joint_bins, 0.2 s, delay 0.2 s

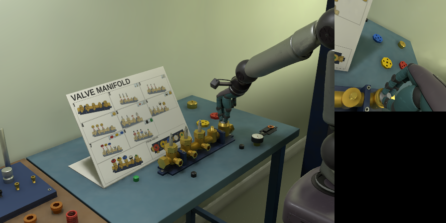R joints -56 13 -65 116 -2 23 24, 502 -51 93, 0 0 -100, 89 -45 0, 4, tips 15 34 124, 24 51 125, 6 56 125, -10 43 56, -22 42 51. Torso joints 604. Base. Camera -217 966 632, 65 -65 -38, -71 -70 -1

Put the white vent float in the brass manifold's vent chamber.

125 118 123 126 121 133 125 94 128 126 128 127 131 127 128 132 128 128 128 130 128 128 131 128 128 128 128
